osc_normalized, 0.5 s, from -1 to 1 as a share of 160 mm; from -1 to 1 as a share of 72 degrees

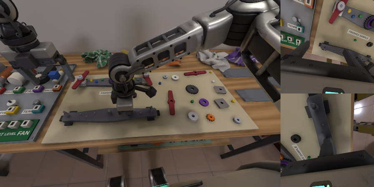R 347 -4 893, 0 0 -100, -100 10 0, 0. L 451 242 1009, 0 0 -100, 0 -100 0, 110. Base. Head -10 49. Camera 117 -13 1267, 64 -11 -76, -17 -99 0

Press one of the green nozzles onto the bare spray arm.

[-0.001, -0.314, 0.248, 0.000, 0.000, 0.000, 0.45, 0.030, -0.364, -0.203, 0.001, 0.001, 0.220, -0.27, 0.000, 0.000, 0.000, 0.000, 0.000]
